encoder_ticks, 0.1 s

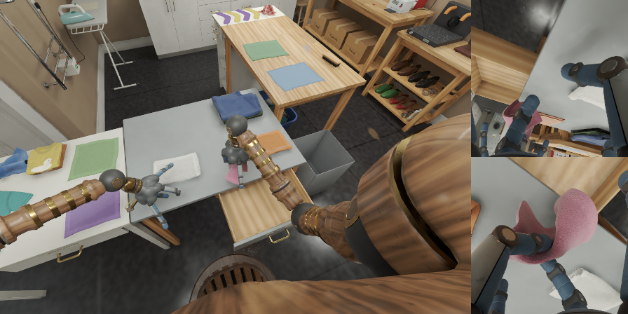R joints 50 16 -64 109 16 -115 -61, 573 -200 942, 0 0 -100, 16 99 0, 0, tips 0 -10 174, 116 0 177, -18 6 172, -116 0 177. L joints 59 69 -123 105 81 -43 -65, 549 139 899, 0 -50 -87, 34 81 -47, 50, tips 0 35 179, 143 0 160, 0 -35 179, -146 0 157. Torso joints 532. Base. Head -20 56. Camera 103 -23 1764, 52 -19 -83, -34 -94 0
2619,2234,1315,3289,2233,736,1359,0,0,-10,174,116,0,177,-18,6,172,-116,0,177,2723,2833,653,3241,2972,1561,1306,50,0,35,179,143,0,160,0,-35,179,-146,0,157,532,0,0,2048,1821,2685

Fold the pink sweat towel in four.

2665,2231,1264,3303,2237,736,1305,0,0,10,158,116,0,177,0,-26,145,-116,0,177,2723,2833,653,3240,2971,1561,1306,50,0,35,179,147,0,156,0,-35,179,-146,0,157,532,0,0,2048,1823,2685
